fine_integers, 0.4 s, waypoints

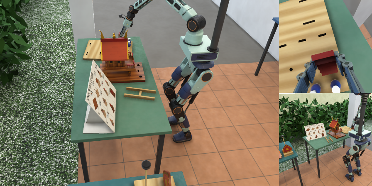R 546 -476 835, 40 -6 -91, -16 -99 0, 49. Base. Camera 740 1666 1903, -14 -76 -63, -99 15 4
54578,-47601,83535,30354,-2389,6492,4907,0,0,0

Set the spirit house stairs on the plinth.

53205,-40287,89029,30363,-2388,6461,3957,-6,18,0
